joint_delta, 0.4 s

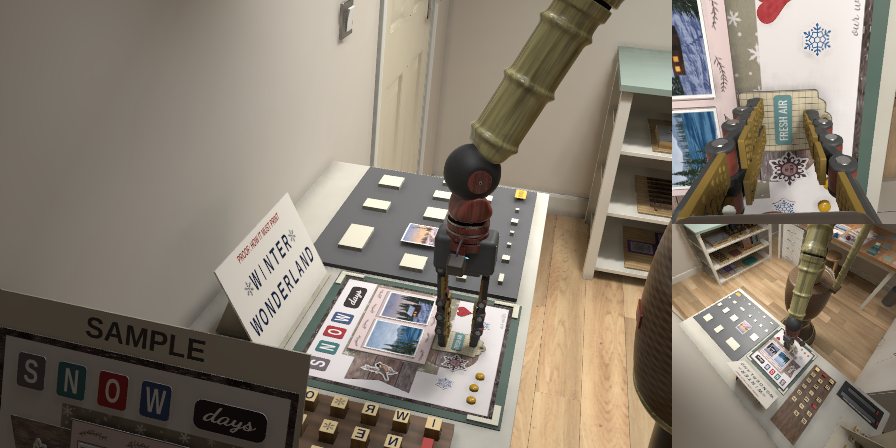R joints -25 23 34 96 2 29 114, 494 225 28, -4 0 -100, -100 1 4, 35. Torso joints 234. Base. Camera 415 1258 729, 24 -86 -45, -96 -29 4

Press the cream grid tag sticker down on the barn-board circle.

R497462482516497538506540 B500500500
